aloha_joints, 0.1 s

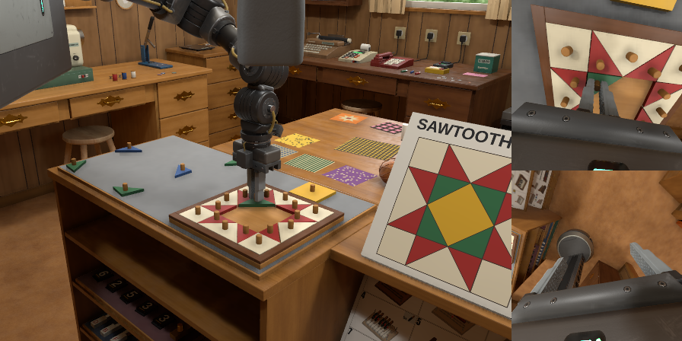R joints -17 138 23 112 -67 40 138, 426 -434 1302, 0 0 -100, 0 -100 0, 110. L joints 67 50 -100 97 -63 -18 -5, 445 365 850, 0 0 -100, 65 -76 0, 11. Torso joints 865. Base. Camera 417 -657 1318, 2 93 -37, 100 -3 0
[1.170, 0.868, -1.752, 1.696, -1.107, -0.315, -0.089, 0.10, -0.303, 2.410, 0.393, 1.954, -1.174, 0.704, 2.404, 1.00, 0.865, 0.000, 0.000, 0.000]

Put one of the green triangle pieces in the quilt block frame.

[1.166, 0.870, -1.752, 1.692, -1.101, -0.315, -0.096, 0.00, -0.303, 2.410, 0.393, 1.955, -1.174, 0.704, 2.404, 1.00, 0.865, 0.000, 0.000, 0.000]
